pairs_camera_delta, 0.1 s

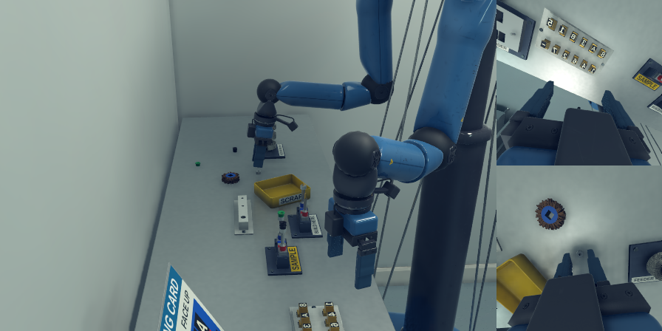R 29 -15 1679, -15 90 40, -7 -41 91, 32. L 184 183 995, 2 91 42, -33 -39 86, 94. Base. Camera 735, -2 -91 -42

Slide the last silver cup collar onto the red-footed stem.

R: position x=+0 y=+8 z=+3 | base forward=+0 left=+0 turn_left=+0.0
